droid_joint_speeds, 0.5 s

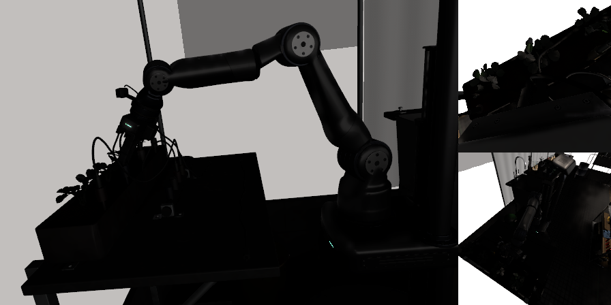R joints -13 35 56 -15 57 28, 691 92 148, 55 -10 -83, -18 -98 -1, 11. Torso joints 341. Base. Camera 379 865 348, 6 -96 -27, -99 -3 -11

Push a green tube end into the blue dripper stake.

[0.01, 0.04, 0.02, 0.01, -0.03, 0.00, 1.00, -0.001, 0.000, 0.000, 0.000]
